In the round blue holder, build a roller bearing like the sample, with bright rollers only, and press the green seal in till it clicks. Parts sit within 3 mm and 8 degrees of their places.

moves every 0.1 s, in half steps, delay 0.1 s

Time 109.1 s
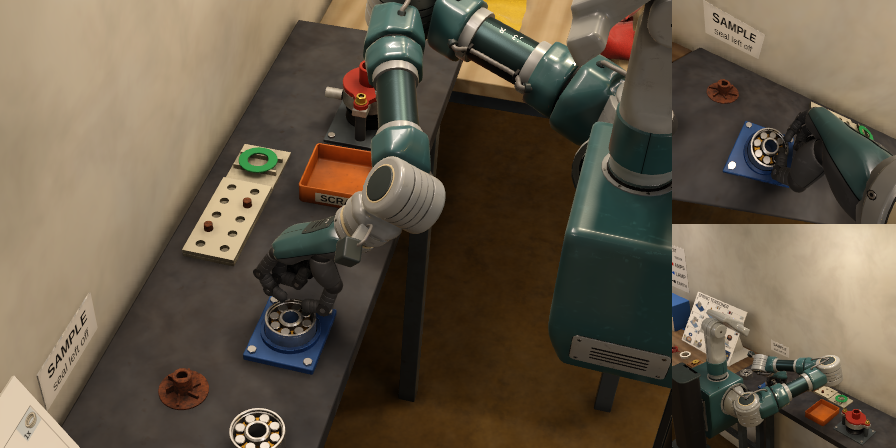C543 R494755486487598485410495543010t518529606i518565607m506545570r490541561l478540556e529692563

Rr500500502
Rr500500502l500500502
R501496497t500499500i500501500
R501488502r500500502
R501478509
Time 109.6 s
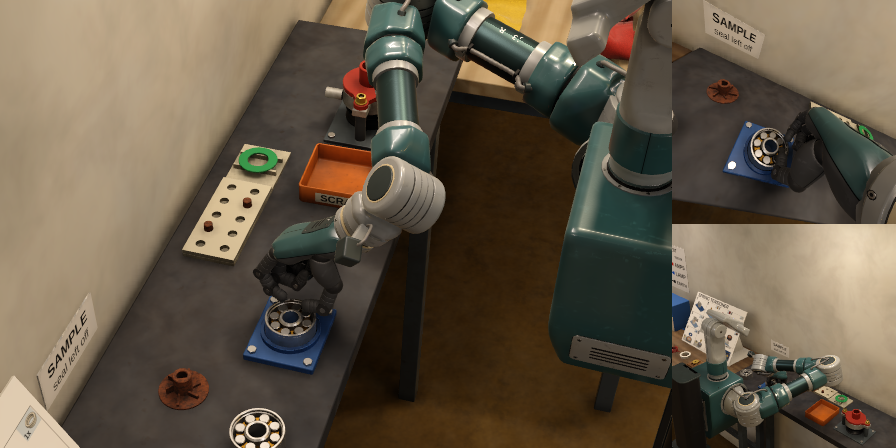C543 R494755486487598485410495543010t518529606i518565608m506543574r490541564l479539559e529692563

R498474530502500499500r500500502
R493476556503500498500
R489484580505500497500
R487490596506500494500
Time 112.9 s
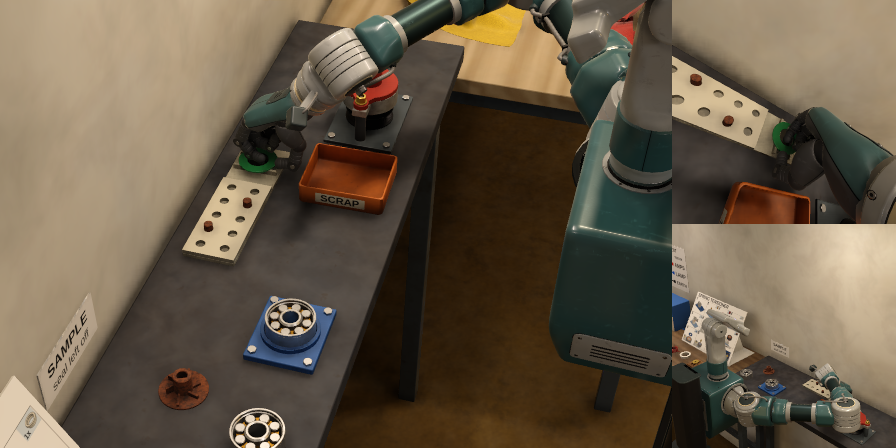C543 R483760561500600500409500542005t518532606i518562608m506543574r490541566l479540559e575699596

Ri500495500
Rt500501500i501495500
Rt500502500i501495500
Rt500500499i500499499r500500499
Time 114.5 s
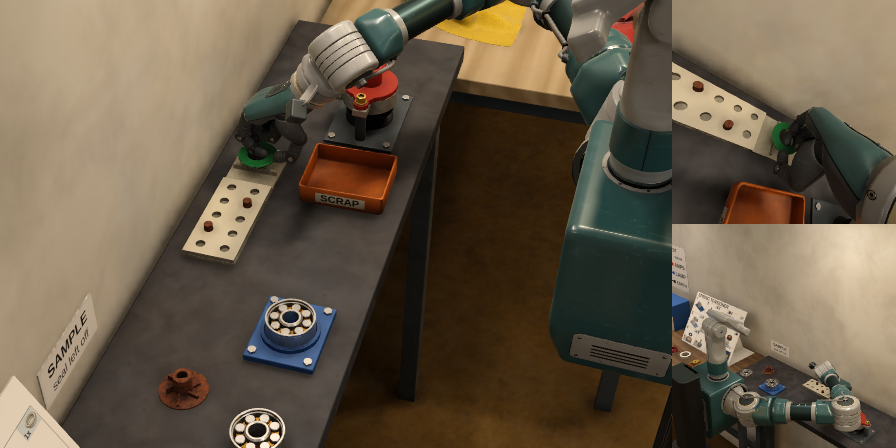C543 R484756560500600500409500541002t518534606i519558608m507544565r490541558l478540553e575697596

R517460411502490499500e471474488
R519470393500488500500
R520478386500486500500
R522486386500486500500
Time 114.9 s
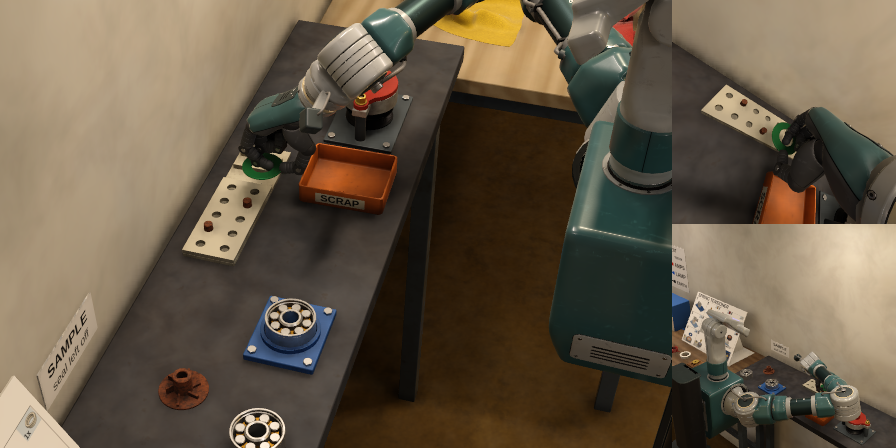C543 R487748541500600500406500534002t518534606i519558608m506544565r490542558l478541553e570692593

R522488386500486500500
R521492384500486500500e433472458
R521496384500486500500
R521498384500486500500
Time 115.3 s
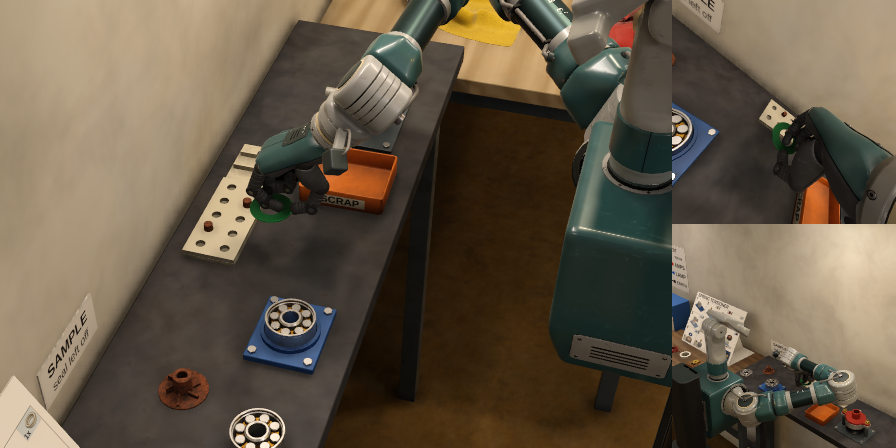C543 R491746517499600500403499524002t518534606i519558608m506544565r490542558l478541553e556687586

R521500384499486498500
R521504387499486498500
R520510390500488500500
R518514406500490500500
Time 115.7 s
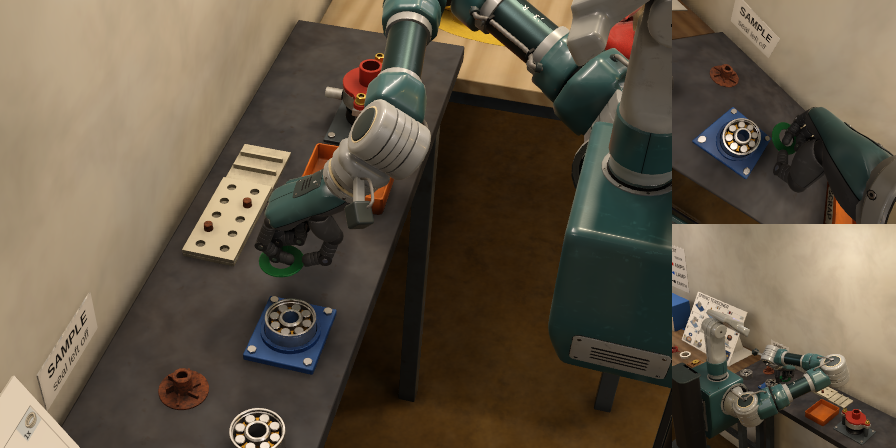C543 R495747496500600500401500516002t518534606i519558608m506544565r490542558l478541553e540683572

R513518430500492500500
R508520460
R504520483
R502516496
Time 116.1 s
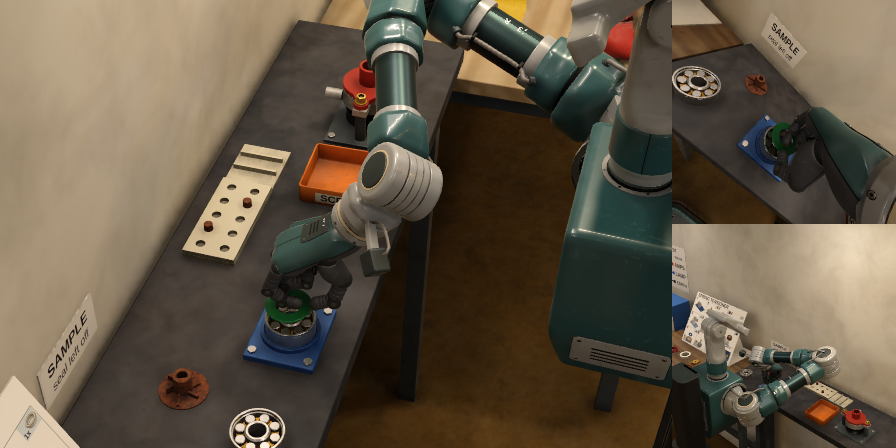C543 R497751481500600500401500510002t518534606i519558608m506544565r490542558l478541553e529684560

hold
hold
hold
R502502496
R504504495
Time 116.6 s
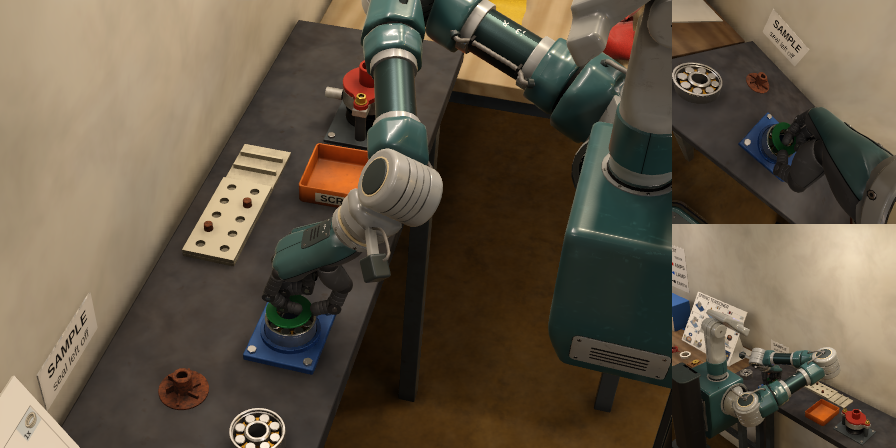C543 R497752481500600500401500510002t518534606i519558608m506544565r490542558l478541553e528685559

R505506497
R503506498
R503508498
R502510496t501503499
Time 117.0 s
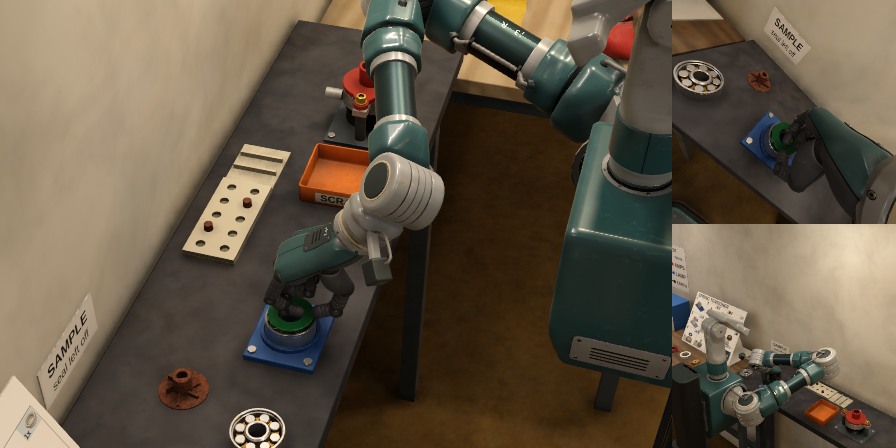C543 R498754481500600500401500510002t518534606i519558608m506544565r490542558l478541553e528686559

R501508497t500501500i500499500
Rt500499500i500501500
Ri500502500
Rt500498500i500503500
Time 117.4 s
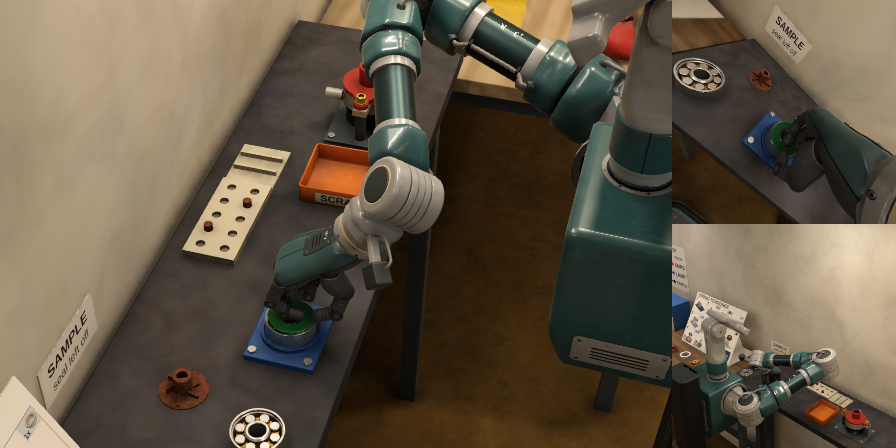C543 R498755481500600500401500510003t518533606i519558608m506544565r490542558l478541553e528686559

Rt500497500i500503500
Rt500497500i499505501
hold
Ri499504501
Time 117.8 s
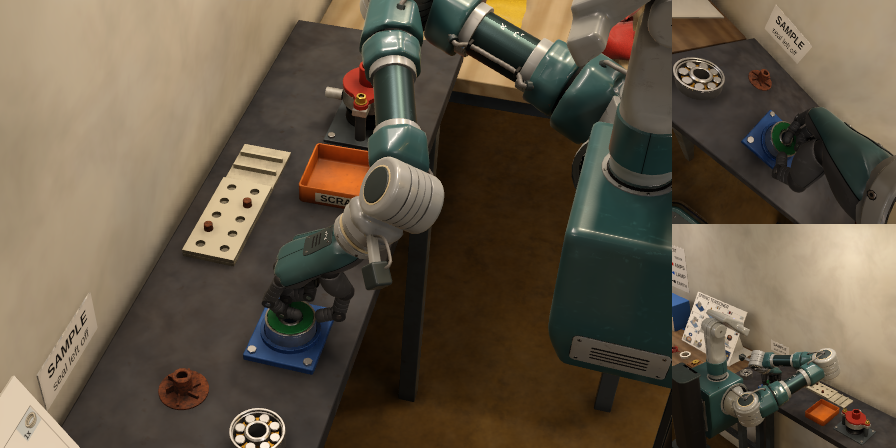C543 R498755481500600500401500510008t518530606i519561608m506544565r490542558l478541553e528687559

hold
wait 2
R502490499497500502500
R502482499492500503500
R500476500482500505500m500499504r500500502l501499502
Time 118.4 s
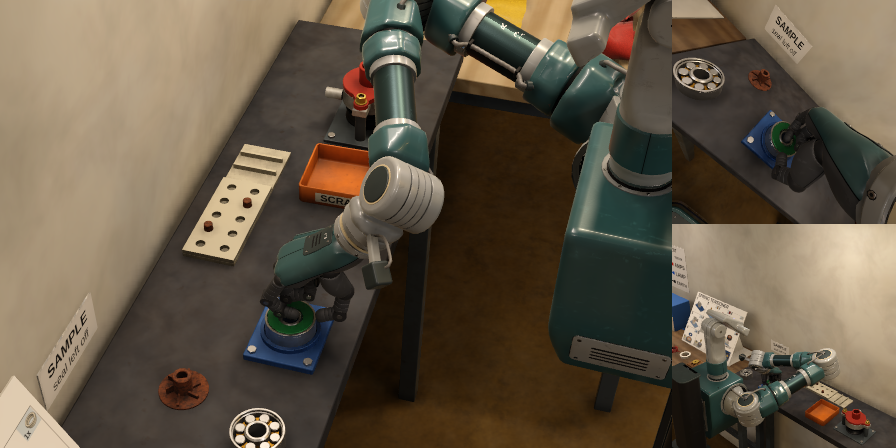C543 R498754481500600499401500510010t518530606i518564609m506544565r490542558l478541553e528686560

R497476502473500506500i500500499m500500506l500499504
R493480504467498504500m500499507r500498506
R489482505465498505500i500499499m500500505l500500503
R486486504467500507500m500500504r500499505e543534556
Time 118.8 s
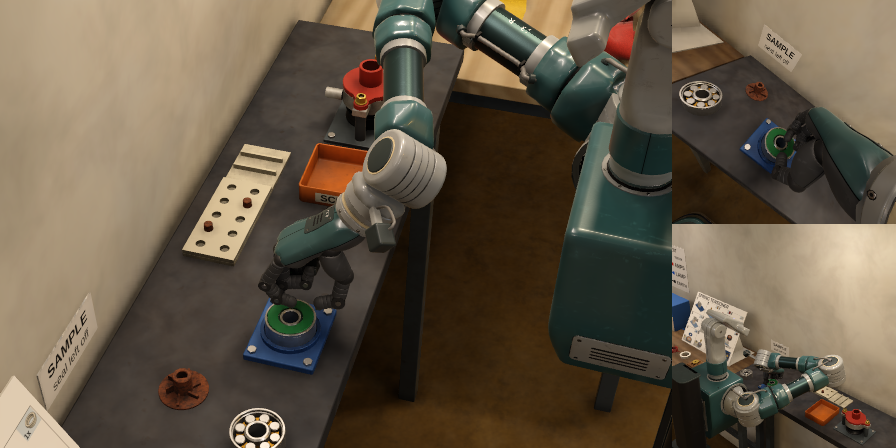C543 R497749481496598482401498510009t518530606i518564608m507544570r490541561l478540556e534690569

R485488502471500507500r500500502l500500502e538528545
R487492501477500505500r500500502
R490494499485500502500l500500501
R494496499
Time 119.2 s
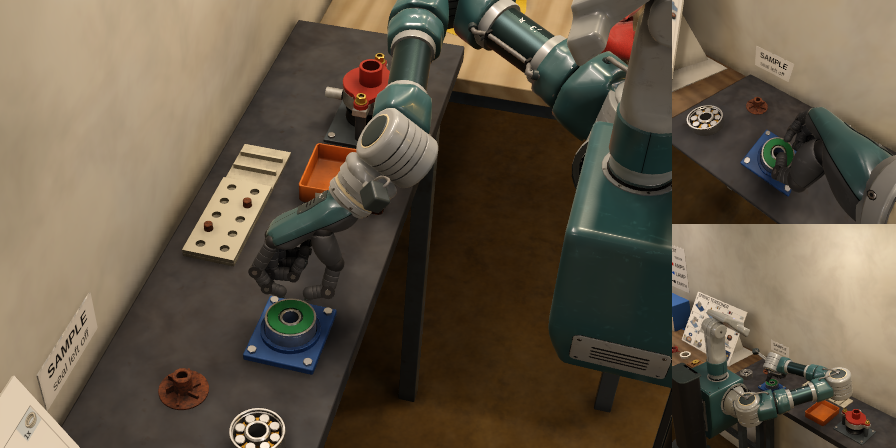C543 R493747482492592462401496510009t518530606i518564608m507544574r490540565l478540558e542696578

R499498498498500501500l501499501
hold
hold
hold
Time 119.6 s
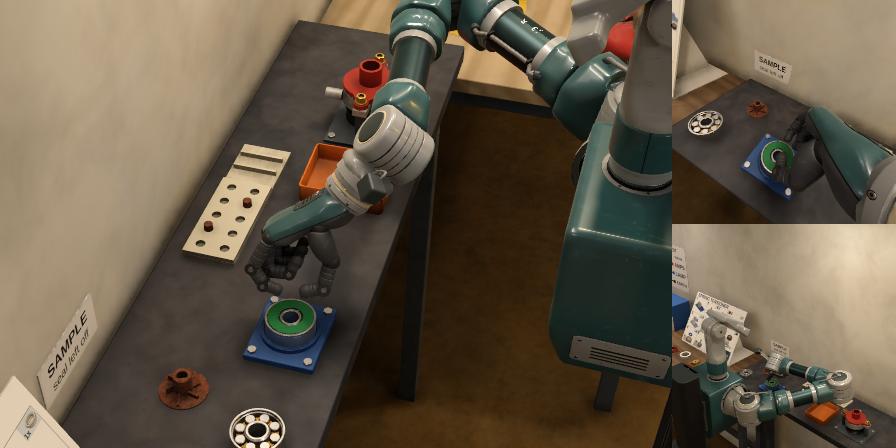C543 R493746482492591459401496510009t518530606i518564608m507544574r490540566l479539559e543697579

Rt500498504i499504506
Rt500487514i497517515
Rt500475518i496532517
Rt499465513i499536509
Rt499470504
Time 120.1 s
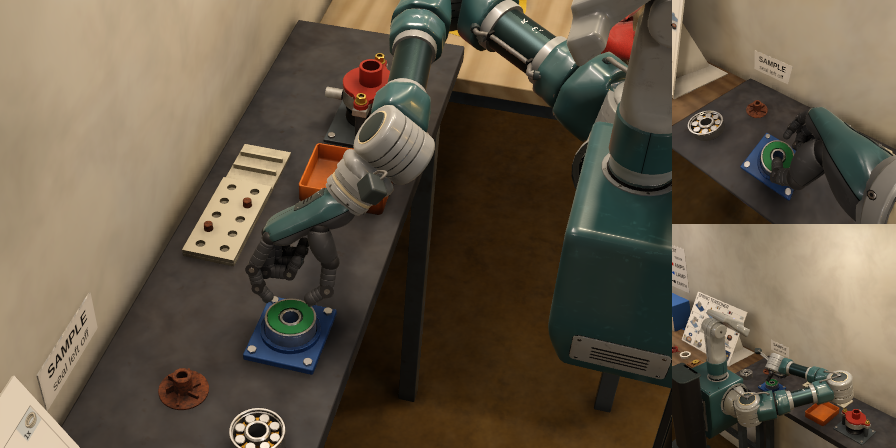C543 R493746482492591459401496510029t518518619i515581623m507544574r490540566l479539559e543697579

Rt497482499i501511498
Rt498492498
Ri500501500
hold
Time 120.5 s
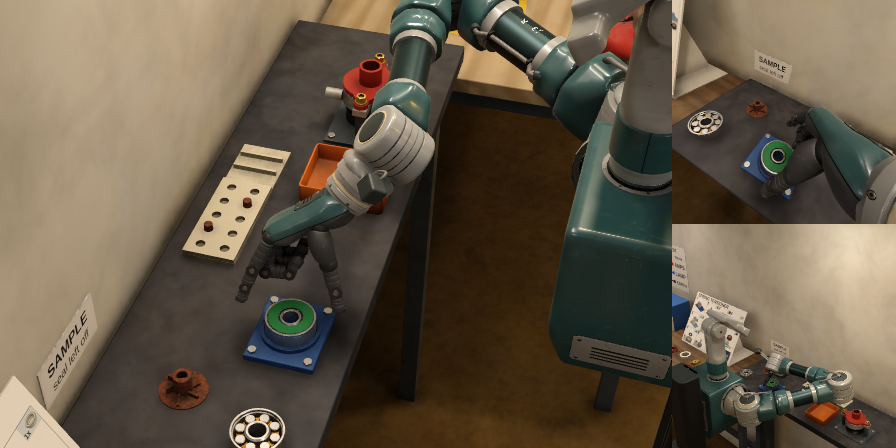C543 R493746482492591459401496510070t516489624i515605624m507544574r490540566l479539559e543697579

hold
R501506497t500508502i500497501
R501510497t500514502i500492502
R501508497t500516501i500489501
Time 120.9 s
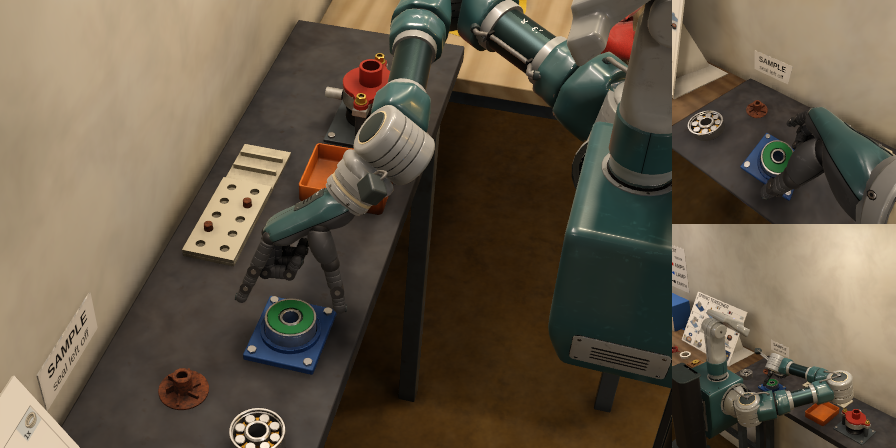C543 R493747482492591459401496510071t515489623i515605624m507544574r490540566l479539559e543697579

Rt500512500i500488501
Rt500510500i500489500
Rt500511500i500488500
Rt500514500i500489500
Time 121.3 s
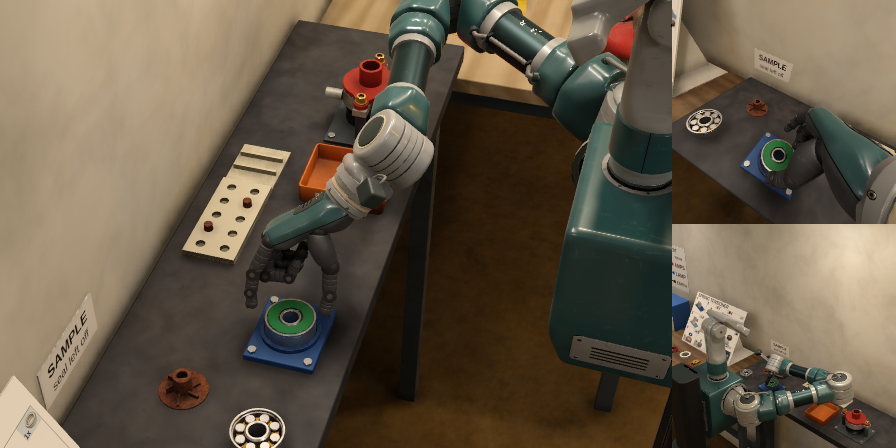C543 R493748482492591459401496510047t515506625i515591626m507544574r490540566l479539559e543698579

Rt500512500i500489500
Rt500509500i500488500
Rt500502499i500494499
Rt501518496i502480496m500500497r500501498l500500498
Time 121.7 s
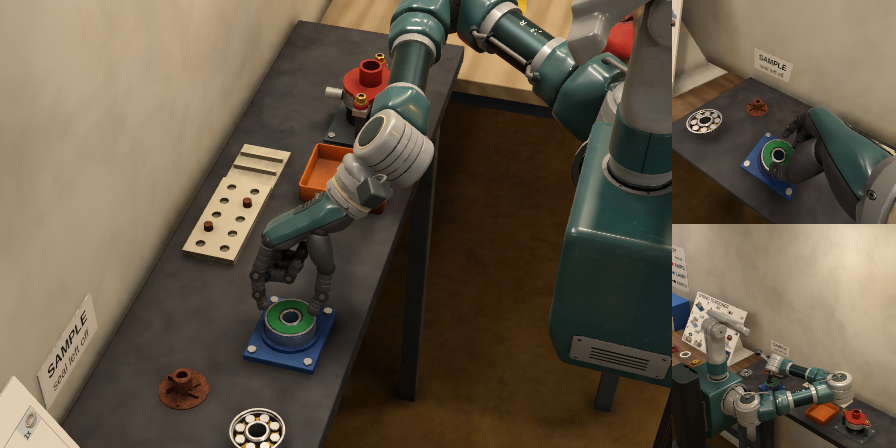C543 R493748482492591459401496510026t515520625i515577626m507544574r490540566l479539559e543698579

Rt499500500i500497500m499500500r499500500l500500501
Rt500506499i500493499l501500500
Rt500493502i499507502m500500502r500500501l500500501
R502504499t500496501
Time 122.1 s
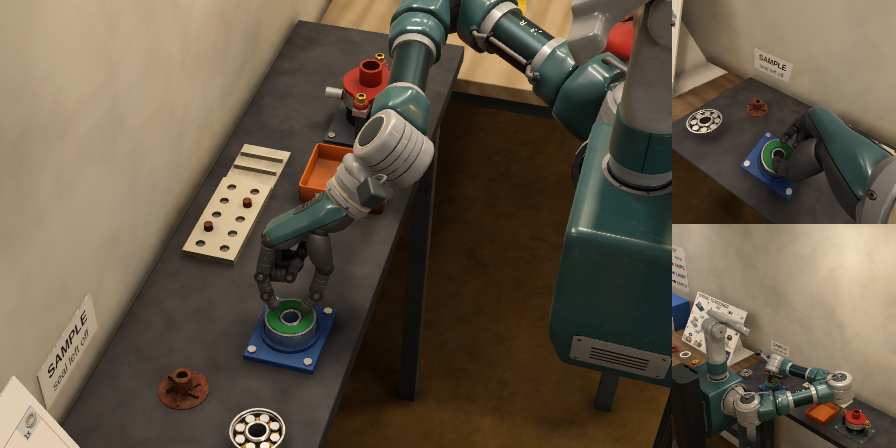C543 R493748482492591459401496510012t515528623i516566624m506544573r490540565l479539559e543698579

R502508499
R502510499
R502508499
R501508497
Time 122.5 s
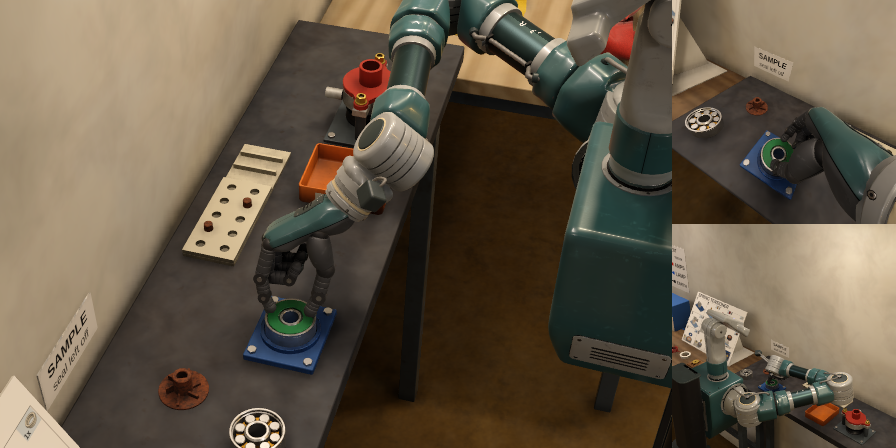C543 R493749482492591459401496510020t515523625i515571626m506544574r490540566l478539559e543699579

R502508496
R501512494
R501516494
R501520494
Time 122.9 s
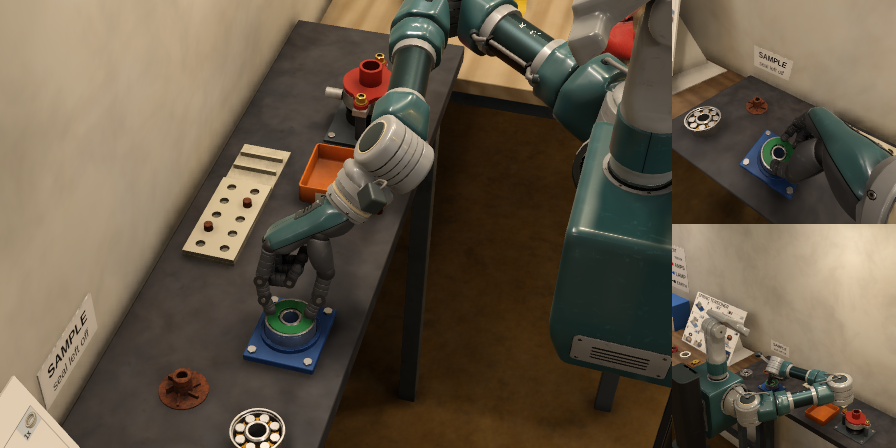C543 R493750482492591458401495510020t516523624i515571626m506544574r490540566l478539559e542700579

R501524494t499500500
R500528493t498499500
R500530493
Rt497499501
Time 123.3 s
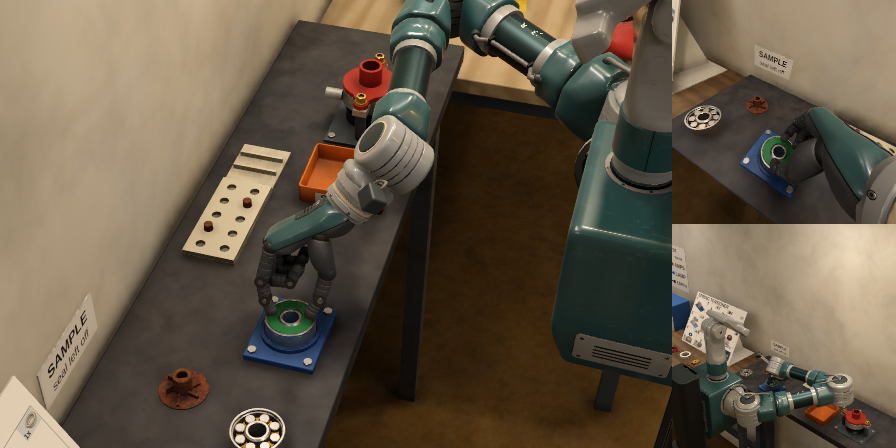C543 R493750482492590458401496510019t517524624i515571626m506544574r490540566l478539559e542700579

Ri500498500
Rt499505500i501492499m500500498r500500499l500500499
Rt499512498i501485497m500500497r500500497l501500497
Rt499514497i501485496
R498524494t499510499i500494498m500500497r500500497
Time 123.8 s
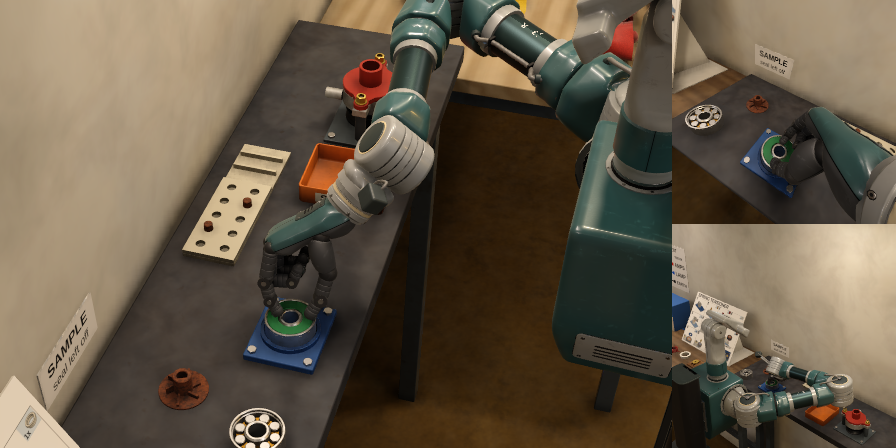C543 R493750482493590458401496509012t517526623i516561624m506544572r490540564l479539558e542700579

R495514496501502502500t498496502i499512502m500500502r500500502l500500502
R494502499t496491503r500500502l500500502
R497500499t495488503
R502502499t494489502i499505501r500500501l500500501
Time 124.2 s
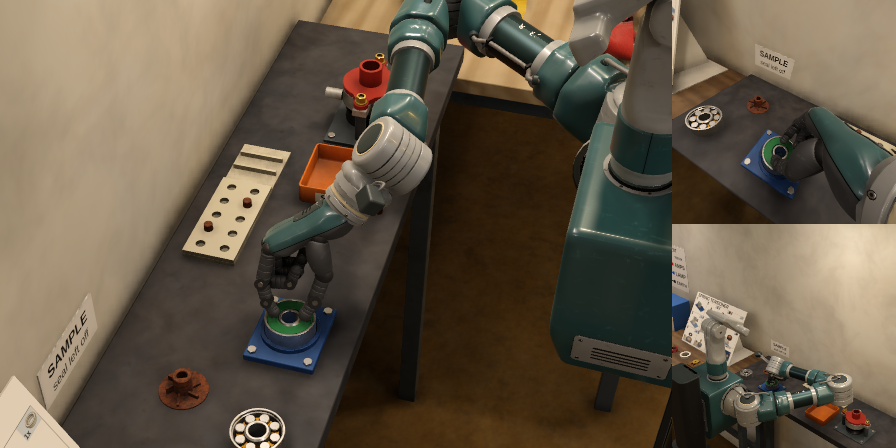C543 R493750481493591458401497510011t518529623i516566625m507544573r490540565l479539558e542700579

Rt494489501m500500501l500500501
hold
R503500498t494490501
hold
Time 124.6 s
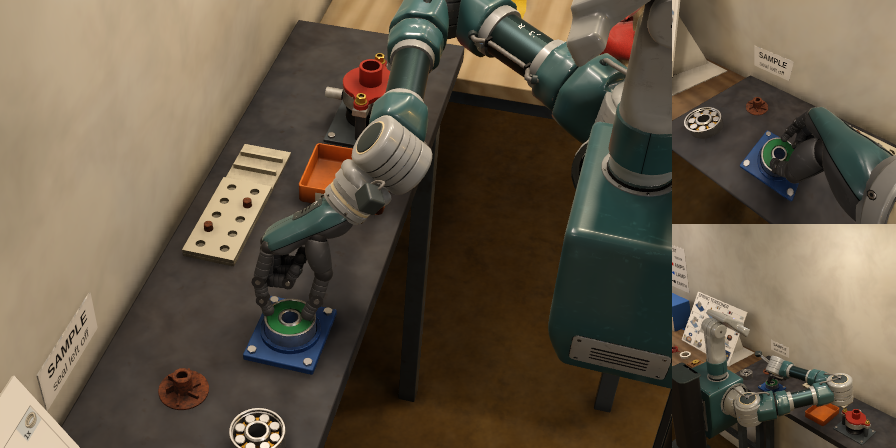C543 R492750482492590458401496510019t516524624i515571626m507544574r490540566l479539559e542700579

Rt495493500
Rt498497500
Rt498498500
R502492496t498499500
R502474496t499499500
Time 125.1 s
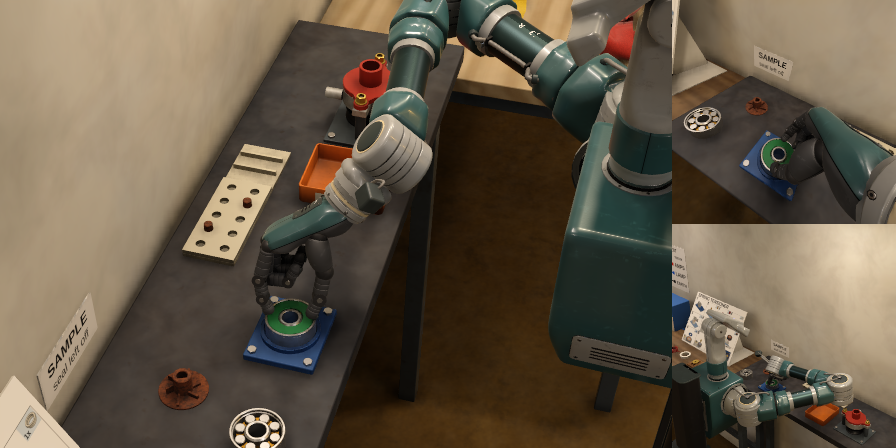C543 R492750482492591458401496510023t513519625i515571626m507544574r490540566l479539559e542700579

R501446497t500495499i500505500
R502416499t502493499i500510500
R501398497t503488500i500515500
R502392496t502485500i500517500e519436497
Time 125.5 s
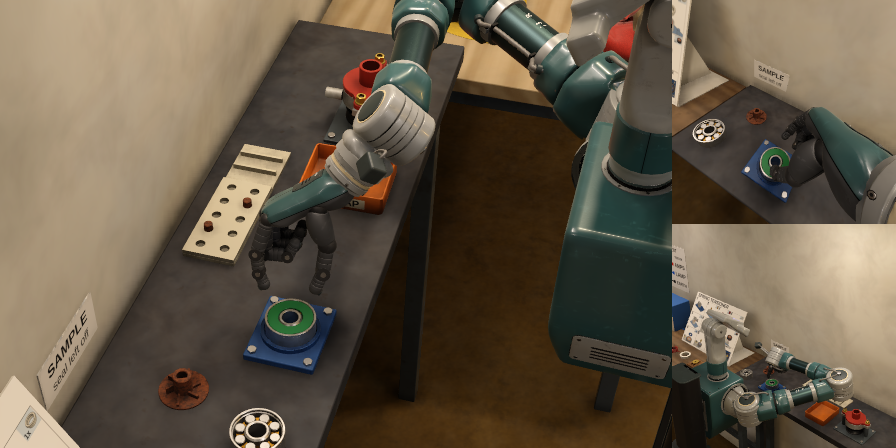C543 R492736482492590458401496510032t513514624i515578626m507544574r490540566l479539559e544693579

R502406496t501487500i500514500e519444497
R502430496
R501458497
R501482497
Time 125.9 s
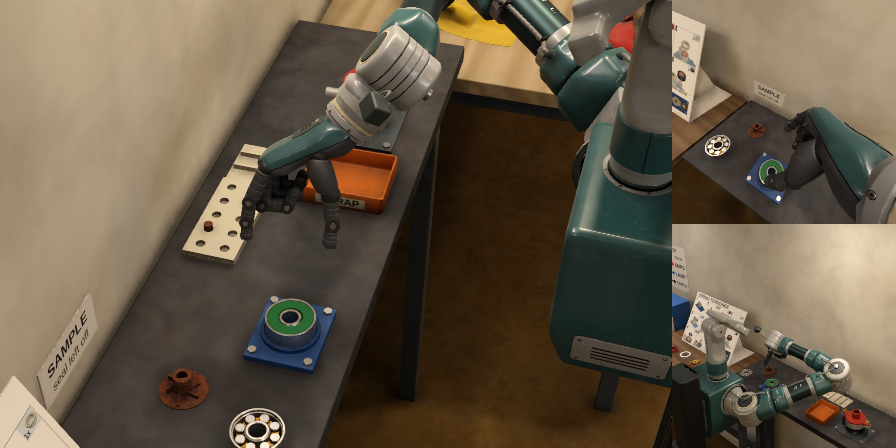C543 R493719482492590458401496510054t515500624i515594626m507544574r490540566l479539559e547682578

R501496497
hold
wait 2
R502506511
R502516529
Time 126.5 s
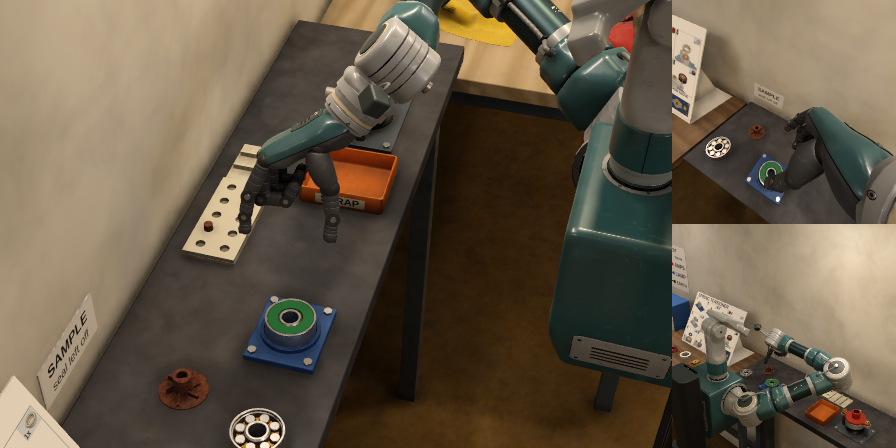C543 R492717482492591458401496510055t515499624i515594626m507544574r490540566l479539559e547681578

R503528550
R503536564
R504546573
R503552579
